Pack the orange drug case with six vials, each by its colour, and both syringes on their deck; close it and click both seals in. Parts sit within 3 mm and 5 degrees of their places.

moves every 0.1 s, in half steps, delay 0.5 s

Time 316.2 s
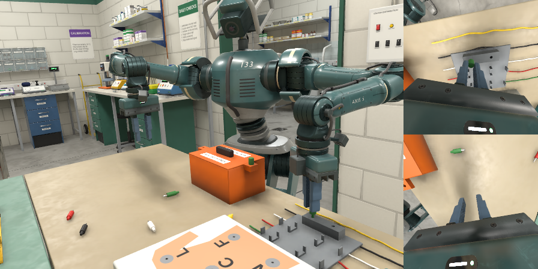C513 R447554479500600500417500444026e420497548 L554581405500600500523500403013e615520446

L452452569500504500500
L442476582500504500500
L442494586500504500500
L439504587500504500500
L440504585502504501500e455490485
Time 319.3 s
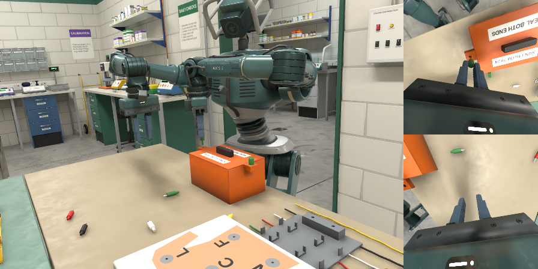C513 R447554479500600500417500444026e420497548 L491559491500600500509500400014e549507445

L500512500
L500512500
L500512500
L500510500
L498510499
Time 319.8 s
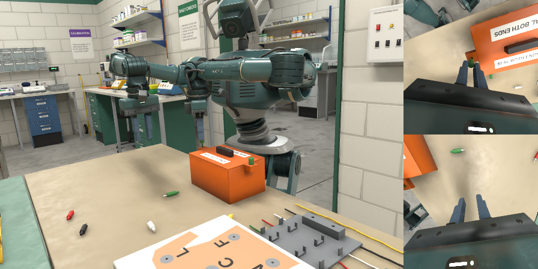C513 R447554479500600500417500444026e420497548 L491562492500600500509500400014e549508445

L498510499
L498512499
L498516499
L498518499
L496520500
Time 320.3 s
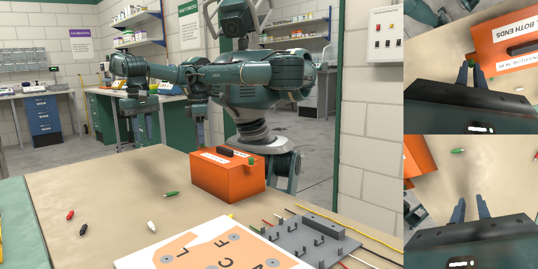C513 R447554479500600500417500444026e420497548 L491565492500600500509500400014e549510445

L498502499
hold
hold
L496502500
hold
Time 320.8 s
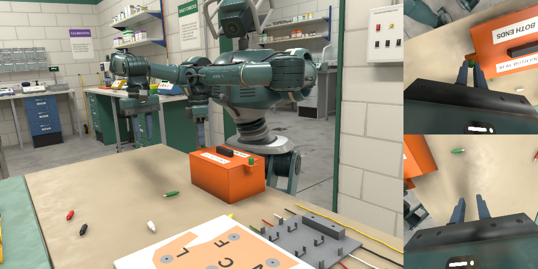C513 R448554479500600500417500444026e420497548 L492566492500600499509499400014e549510445

hold
L496498500
L496496500
hold
hold
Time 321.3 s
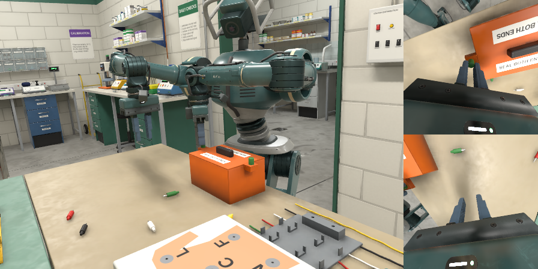C513 R447554479500600500417500444026e420497548 L492566492500600500509500400014e549510445

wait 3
L500498500500500500510
hold
hold
L500500500
L500496500
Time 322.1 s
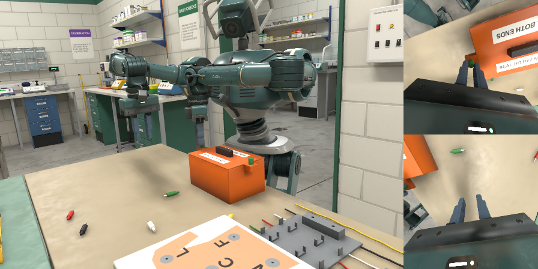C513 R447554479500600500417500444026e420497548 L491566492500600500509500400014e549510445

L500470500
L503442502500500500536
L512426514
L522420529
L535432547
L543450556
